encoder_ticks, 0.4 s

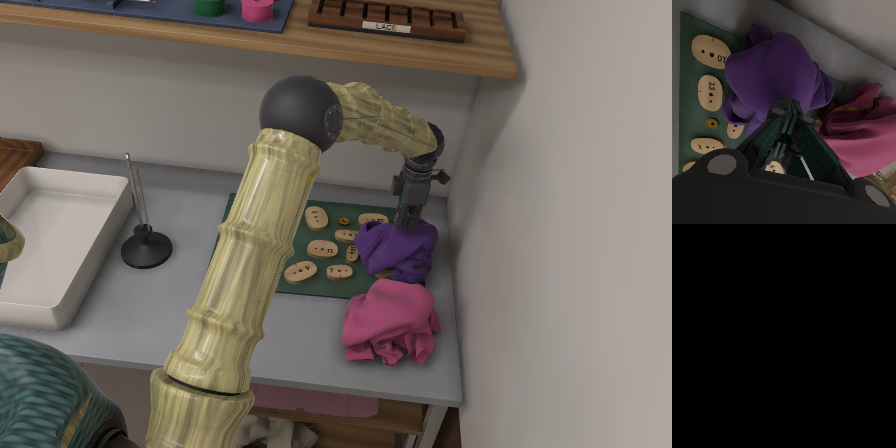R joints 132 7 -24 79 16 -56 49, 835 -498 153, -1 0 -100, -98 -18 1, 0. Torso joints 562. Base. Camera -204 -416 1058, 74 6 -67, 15 -99 8
3550,2123,1774,2947,2234,1414,2605,0,562,0,0,2048

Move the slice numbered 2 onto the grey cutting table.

3575,2122,1793,2989,2204,1448,2530,40,562,0,0,2048
